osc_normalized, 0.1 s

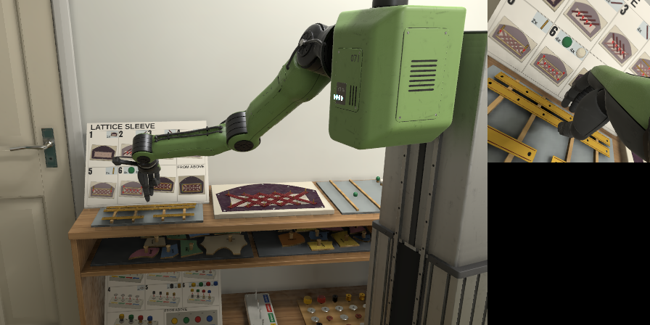R 397 -667 71, -4 -10 -99, -27 -96 11, 24, tips 15 27 124, 24 66 126, 7 66 125, -10 40 66. Base. Camera 593 665 548, -35 -89 -27, -93 37 0

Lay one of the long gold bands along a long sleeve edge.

[-0.001, -0.004, -0.034, 0.010, -0.003, 0.000, 0.50, 0.000, 0.000, 0.000, 0.000, 0.000, 0.000, 0.000, 0.000, 0.000, 0.000, 0.000, 0.000, 0.000, 0.000, 0.000]
